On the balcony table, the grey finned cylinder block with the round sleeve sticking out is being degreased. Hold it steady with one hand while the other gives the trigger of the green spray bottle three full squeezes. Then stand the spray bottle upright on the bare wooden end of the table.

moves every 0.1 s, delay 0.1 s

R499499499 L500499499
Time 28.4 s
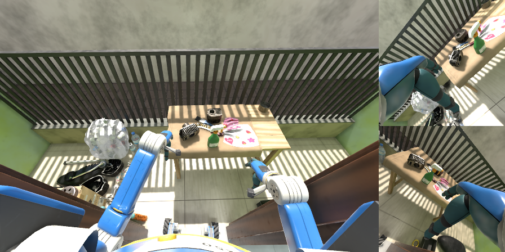C551 R568655305500600500506500600096t515488623i521606624m504606625e578625201 L476653340500600500494500400096t515512623i521394624m504394625e440632245

R490500497501501501500 L506502495500498498500e497500498
R475503494503503504500 L515508488500495495500e492500494
R468506488507505507500e479493474 L524514479500491491500e488500490
R471509481510508511500e486484461 L531518473500489489500e487499488
R482510475511510514500e488476453 L535520470500487487500e489499489
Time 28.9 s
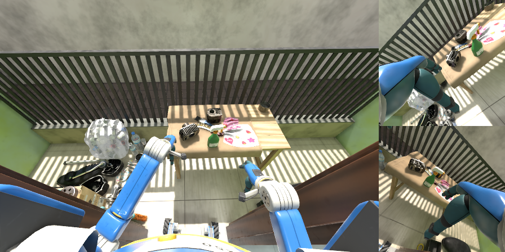C551 R559657302494600505511495599096t515488623i521606624m504606625e572625196 L483657335508600500503500400096t515512623i521394624m504394625e437632243

R492510473512510515500 L538522470499487487500e494499489
R499510475512510515500 L538522471499487487500e499500488
R502510475513511515500 L539523471499487487500e500500491
R503510476513511515500 L538523471500486487500e502501491
R503510475512510514500 L536521472500487488500e502501495
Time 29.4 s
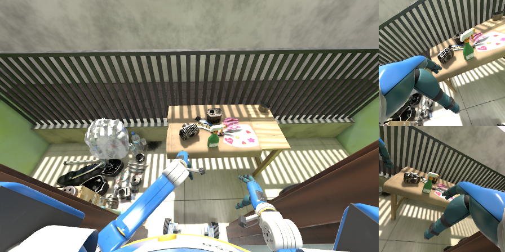C551 R555662291472592528531481593096t515488623i521606624m504606625e566612175 L503668322528596503524496403096t515512623i521394624m504394625e435632238

R502510475512510515500 L532518474500489489500e503501498
R502510475512511515500 L527515479499491490500e503500501
R502510476512511515500 L518510486499494493500e502500501
R501511476512510514500 L509505493e501500501
R501511476512510514500 L501500498500499499500
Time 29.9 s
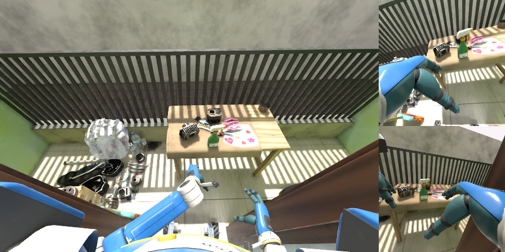C551 R556667281458575551553474581096t515488623i521606624m504606625e565600164 L517676312542590509538491408096t515512623i521394624m504394625e437632237

R501511476513511514500
R501511475513511515500 L499499500
R500511476512510514500
R500511477512510514500
R500511477512510514500
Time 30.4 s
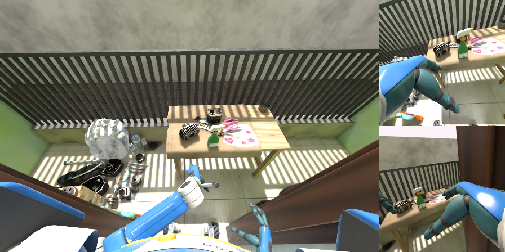C551 R557672269453551572572475565096t515488623i521606624m504606625e569597162 L517676312542590509539491408096t515512623i521394624m504394625e437632237

R500511476512510515500
R500511477512511515500 L499499500
R499511477512511514500
R499511478512510514500
R499510480511509513500
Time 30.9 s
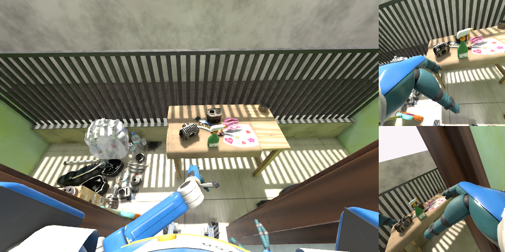C551 R557676258459524588587483546096t515488623i521606624m504606625e568602165 L517676312542590509539491408096t515512623i521394624m504394625e437632237

R499508484509507511500
R499505489506505507500
hold
R499500499500501501500
hold
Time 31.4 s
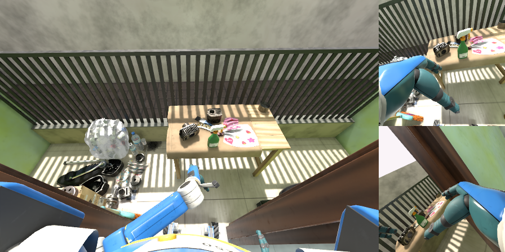C551 R558679253464508593593491536096t515488623i521606624m504606625e565607169 L517676312542590509539491408096t515512623i521394624m504394625e437632237

R500499499
hold
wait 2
R500498500 L499499500
hold
hold
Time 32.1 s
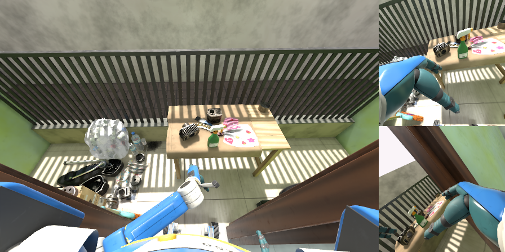C551 R558679253465509593593491536096t515488623i521606624m504606625e565606169 L517676312542590509539491408096t515512623i521394624m504394625e437632237

hold
R499500500
R499505500e502507501 L500505500e500506501
R499513500e502515501 L500513500e500515501
R500521500e502523501 L499522500e500522500
R500525500e500526502 L499525500e500524500
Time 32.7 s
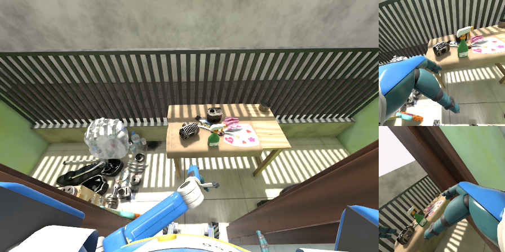C551 R558679253465509593593491536096t515488623i521606624m504606625e565606169 L517676312542590509539491408096t515512623i521394624m504394625e437631237

R500526500e500526503 L499526500e500524500
R500522500e499523500 L500521500e500523500
R500514500e500517497 L500514500e500520500
hold
hold
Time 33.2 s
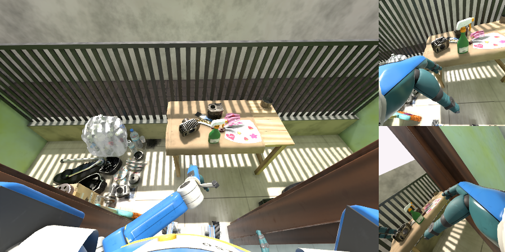C551 R558679253465509593593491536096t515488623i521606624m504606625e565606169 L517676312542590509539491408096t515512623i521394624m504394625e437632237

hold
hold
hold
B502500500
B508501502
B519502504
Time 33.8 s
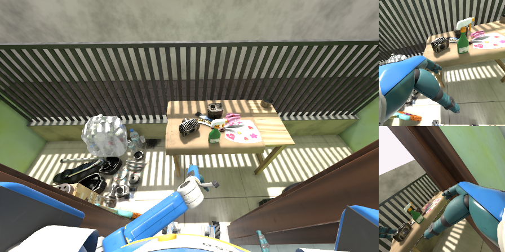C551 R558679253465509593593491536096t515488623i521606624m504606625e565606169 L517676312542590509539491408096t515512623i521394624m504394625e437632237

R499499502500500500500 B530503507
B540504509
R499500504 B549506511
B556507512
B563508513
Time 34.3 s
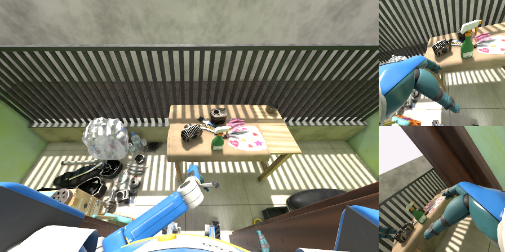C551 R558679253465508593593491536096t515488623i521606624m504606625e565606170 L516676312542590509539491408096t515512623i521394624m504394625e436632238

B567508514
B569508515
B572508516
B571508515
B567508515
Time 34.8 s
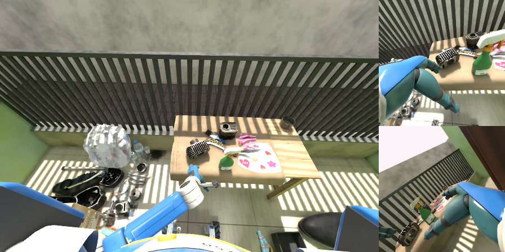C551 R558679253465509593593491536096t515488623i521606624m504606625e565606169 L517676312542590509539491408096t515512623i521394624m504394625e436632237

B564507514
B558507513
B550506511
B542505509
B532503507
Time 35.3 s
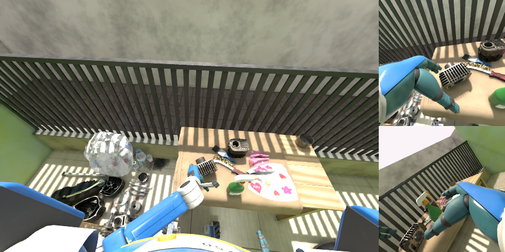C551 R558679252465509593593491536096t515488623i521606624m504606625e565606168 L517676311542590509539491408096t515512623i521394624m504394625e436632236

B523502505
B512501503
B508504501
B517510500
B531517500
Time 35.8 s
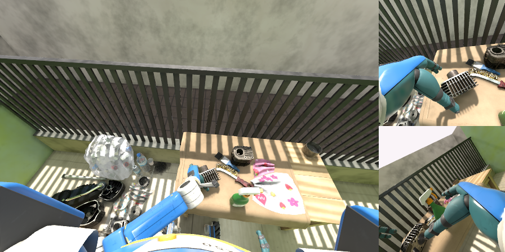C551 R558679252465509593593491536096t515488623i521606624m504606625e565606169 L516676312542590509539491408096t515512623i521394624m504394625e436632237

B541522500
B542523500
B537520500
B525513500
hold
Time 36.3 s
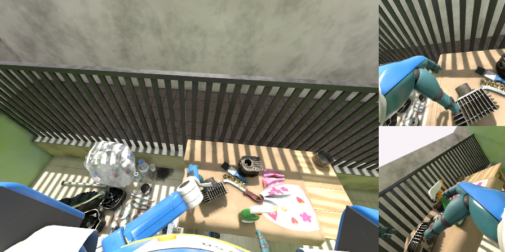C552 R558678251465509593593491536096t515488623i521606624m504606625e566606167 L517676311542590508539490408096t515512623i521394624m504394625e437632235

hold
hold
hold
hold
hold
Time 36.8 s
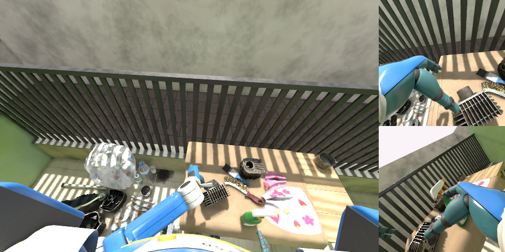C551 R558679253465508593593491536096t515488623i521606624m504606625e565606170 L517675312542590509539491408096t515512623i521394624m504394625e436632238

hold
hold
hold
hold
hold
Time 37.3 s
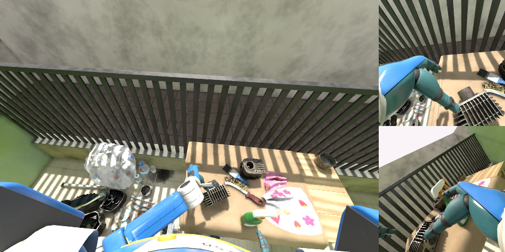C551 R558679253465509593593491536096t515488623i521606624m504606625e566606169 L517676312542590509539491408096t515512623i521394624m504394625e437632237

Le497500505
Le490498516
Le484496528
Le482494534
R501499501500501500500 L500500498e485493532
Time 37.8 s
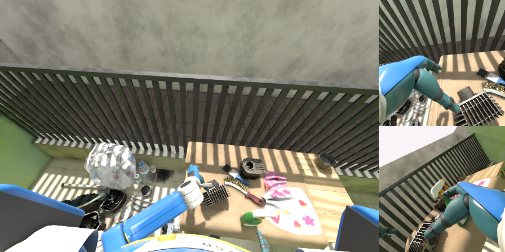C551 R558679253465509593593491536096t515488623i521606624m504606625e565606169 L517676312542590509539491408096t515512623i521394624m504394625e433632243

R508499502500505500500 L503506488e492496514
R517498503500509500500 L506512475e500501493
R526498505500514500500 L509518462500499500500e505504478
R532497506500517500500e498503503 L510520457e507504474
R533497507500518500500e505505505 L510519460500499500500e506503481
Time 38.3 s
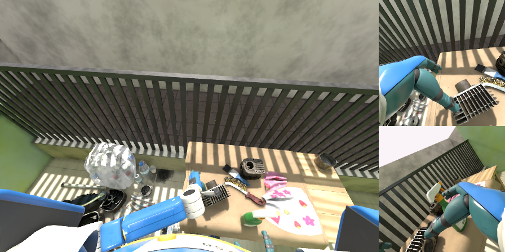C551 R564678254475509596596491526096t515488623i521606624m504606625e563607169 L519680304542590509539491409096t515512623i521394624m504394625e430631246

R532497507500517500500e505505505 L508516468e503501495
R528498507500515500500e502505505 L505509482e501500503
R522498506500512500500e503505505 L501503493e500500504
R512498504500507500500e503504504 Le500500501
Re501501502
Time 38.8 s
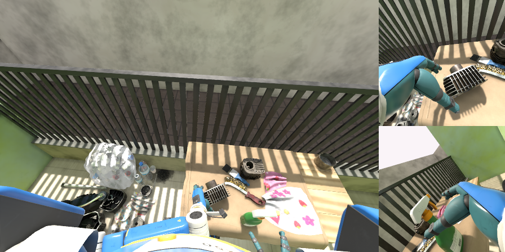C551 R579678258501509600600492500096t515488623i521606624m504606625e564609171 L522687291542590510540491409096t515512623i521394624m504394625e432631242

R500499500500501500500 L499499500500499500500
hold
R500499500
hold
L500499500
R499499500
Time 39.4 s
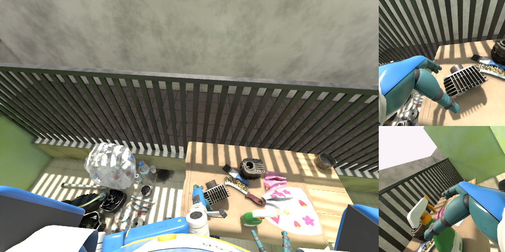C551 R581678258504509600600492497096t515488623i521606624m504606625e565609172 L522687291542590510541491409096t515512623i521394624m504394625e432631242

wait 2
R500500511t500505501i500495501m500495500 L504510503
R501501521 L508521507
R502502528t500504501i500494501m500495500 L510529510e516503509
R502502525t500502500i500499500m500499500 L510528510e516502510
R502501521t500507501i500496501m500498500 L509524507
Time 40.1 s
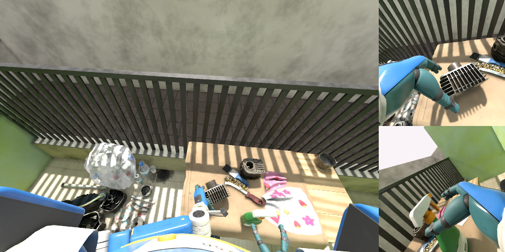C551 R581678265504508600600492497094t515493624i521600625m504602625e565612175 L525694293542590510541491409096t515512623i521394624m504394625e436632244

R501500515t500502500i500499500m500497500 L507518505
R501500512t500506501i500496501e505505507 L505514504
R500500510t500499500i500500499e507505507 L504511503
R500500507 L502506502
Ri500502499
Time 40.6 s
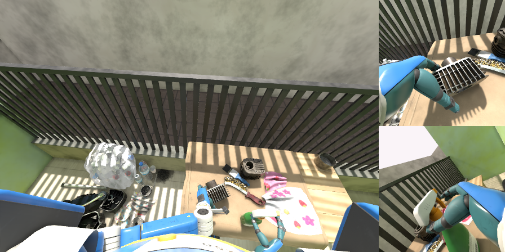C551 R582679272504509600600492497085t515498625i521596626m504599625e566615179 L528703296542590510541491409096t515512623i521394624m504394625e442632246

hold
hold
hold
hold
hold
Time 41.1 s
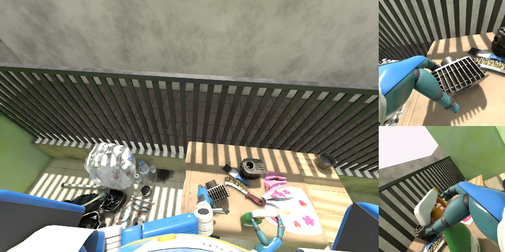C551 R582679273504509600600492497088t515496625i521598625m504598625e566616180 L528704296542590510541491409096t515512623i521394624m504394625e442632246

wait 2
Rt500504500i500494500m500495500
hold
Ri500494500m500495500
Rt500503499i500494500m500495500
Rt500503500i500494500m500495500
Rt500504500i500494500m500495500
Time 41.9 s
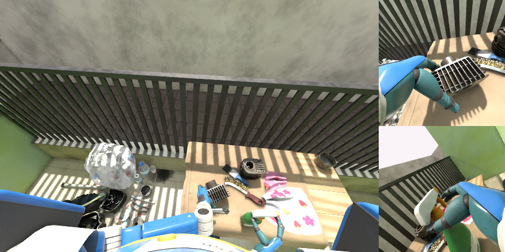C551 R582679273504509600600492497077t515500625i521591625m504593625e566616180 L528704296542590510541491409096t515512623i521394624m504394625e442632246

Rt500505500i500494500m500495500
Ri500494500m500495500
Rt500504500i500494500m500495500
Rt500505500i500500501m500495500
Ri500501500m500495500
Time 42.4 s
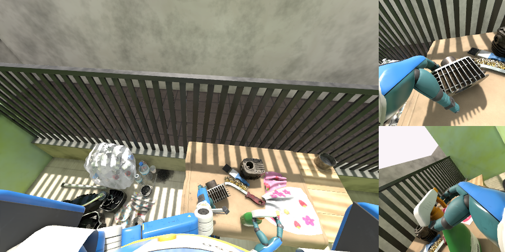C551 R582679273504509600600492497063t515506624i521583625m504585625e566616180 L528704296542590510541491409096t515512623i521394624m504394625e442632246

Rt500499500m500495500
Rt500501500m500499500
Rt500505500i500497500
Rt500511500i500495500m500499500
Rt500510500
Ri500494500m500496499
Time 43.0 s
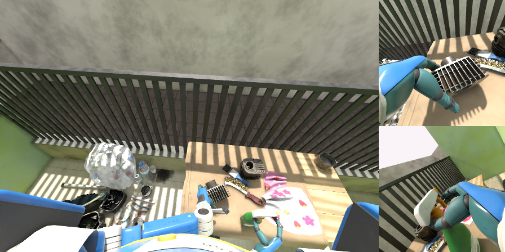C551 R582679273504509600600492497060t515508624i521583625m504582625e566616180 L528704296542590510541491409096t515512623i521394624m504394625e442632246

Rm500495499
hold
hold
R499495500500498502500 Lt500496501i500505501m500505500
R500490500500496505500
R501486499500495508500 Li500507501m500505500
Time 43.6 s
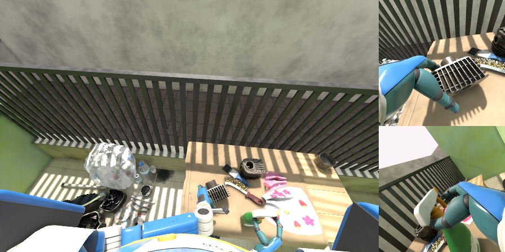C551 R582679273503509600600493498058t515509625i521583625m504581625e566615179 L528704296542590510541491409096t515511623i521395625m504395625e442632246

R501484500500493509500t504510500 Lt500493500i500506500m500505500
R501486500499489509500 Lt500494500i500505500m500505500
R501489501499485507500t506509500 Lt500495500i500504500m500505500
R503493501499482505500 Lt500495500i500505500m500505500
R503496502499480504500 Lt500494500i500505500m500505500
